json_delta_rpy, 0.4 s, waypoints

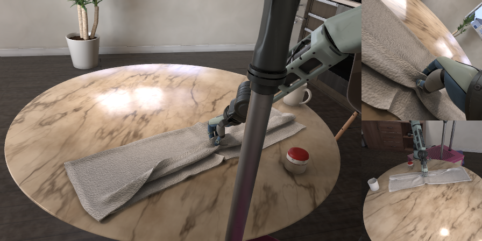R 504 445 761, -2 -5 -100, 38 92 -6, 3, tips 13 37 101, 13 52 105, 3 53 105, -11 48 102, -23 48 92. Camera -310 122 1337, 75 43 -50, 52 -85 5

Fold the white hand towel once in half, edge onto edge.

{"arm": {"position": {"x": 2.0, "y": 4.8, "z": -3.3}, "rotation": {"roll": 0.0, "pitch": 0.0, "yaw": -0.1}, "grip": 0.23, "thumb": {"thumb_x": 0.2, "thumb_y": -14.1, "thumb_z": 3.2}, "index": {"index_x": 3.8, "index_y": 3.1, "index_z": 0.2}, "middle": {"middle_x": 0.3, "middle_y": 3.1, "middle_z": 0.0}, "ring": {"ring_x": 0.0, "ring_y": 7.9, "ring_z": -0.3}, "little": {"little_x": 0.0, "little_y": 9.3, "little_z": 0.0}}}
